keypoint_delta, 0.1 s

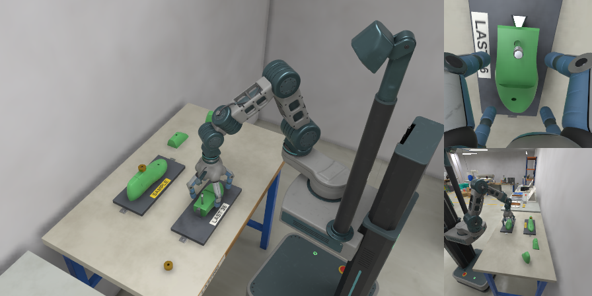R -17 1086 1013, 0 100 1, -36 -1 93, 118, tips 0 -67 157, 66 0 157, 0 70 157, -69 0 157. Base. Camera 1149, 1 66 75, 100 -2 0

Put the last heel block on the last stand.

R499460530490500502510500499t500501500i501500500m500496500r504500500
